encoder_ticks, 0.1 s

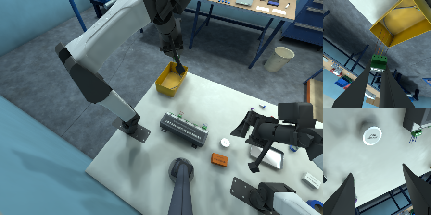R joints 29 -34 138 46 78 25, 219 -153 97, 34 41 -85, -18 91 37, 75. L joints 21 -14 83 77 103 51, 324 207 283, 59 2 -81, -46 83 -31, 19. Camera -100 34 631, 46 26 -85, 49 -87 0
2374,1662,3620,2567,2940,2337,75,2284,1890,2995,2920,3225,2624,19

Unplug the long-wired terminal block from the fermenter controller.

2374,1662,3620,2567,2940,2337,75,2244,1890,3046,2904,3209,2606,9
